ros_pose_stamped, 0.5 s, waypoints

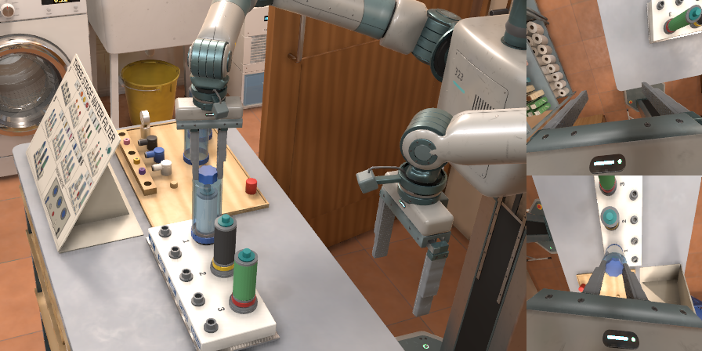R 641 -135 215, 0 0 -100, 98 -18 0, 39. L 467 354 306, 0 0 -100, 0 -100 0, 128. Base. Camera 1021 1113 1110, -31 -76 -57, -94 34 6
right_pose: {position: {x: 0.6406, y: -0.1348, z: 0.2151}, orientation: {x: 0.769, y: 0.639, z: -0.002, w: 0.000}}
right_gripper: {position: 0.0385}
left_pose: {position: {x: 0.4674, y: 0.3536, z: 0.3064}, orientation: {x: 1.000, y: 0.000, z: -0.001, w: 0.001}}
left_gripper: {position: 0.1280}
base: {forward: 0.0000, left: 0.0000, turn_left: 0.000}

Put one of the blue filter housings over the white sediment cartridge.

right_pose: {position: {x: 0.6409, y: -0.1349, z: 0.2146}, orientation: {x: 0.768, y: 0.640, z: -0.002, w: -0.001}}
right_gripper: {position: 0.0285}
left_pose: {position: {x: 0.4676, y: 0.3536, z: 0.3064}, orientation: {x: 1.000, y: 0.000, z: 0.000, w: 0.000}}
base: {forward: 0.0000, left: -0.0001, turn_left: 0.000}
